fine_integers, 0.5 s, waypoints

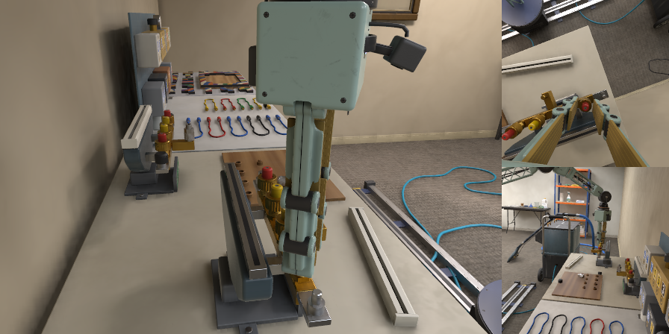R 1006 340 149, 0 0 -100, 47 88 0, 39. Base. Camera 1117 659 379, -15 -91 -39, -99 16 1
100551,33996,14924,-7656,-30453,8,3915,0,0,0

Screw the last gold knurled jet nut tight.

100541,33996,14925,-7788,-30419,8,2215,4,-19,1
